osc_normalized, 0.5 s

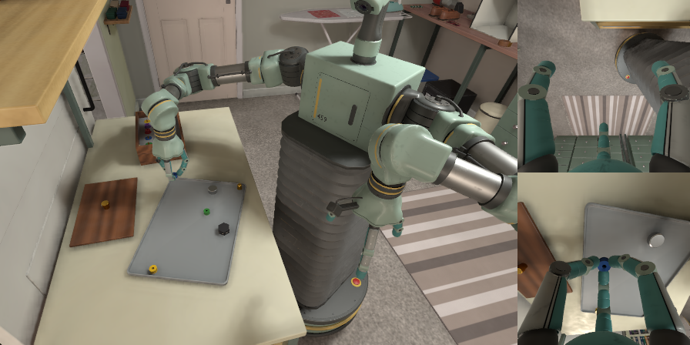R 479 -319 103, 0 0 -100, -33 94 0, 15, tips 0 -16 146, 14 8 146, -12 7 146. L 363 270 240, 0 0 -100, 0 -100 0, 142, tips 0 82 147, 71 -41 147, -71 -41 147. Base. Camera 802 389 764, -53 -53 -66, -72 69 3

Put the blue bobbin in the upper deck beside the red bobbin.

[-0.154, -0.718, 0.054, 0.006, 0.001, -0.136, 1.00, 0.000, 0.000, 0.000, 0.000, 0.000, 0.000, 0.000, 0.000, 0.000, -0.002, -0.004, 0.001, 0.000, 0.000, 0.000, -1.00, 0.000, 0.000, 0.000, 0.000, 0.000, 0.000, 0.000, 0.000, 0.000, 0.000, 0.000, 0.000]
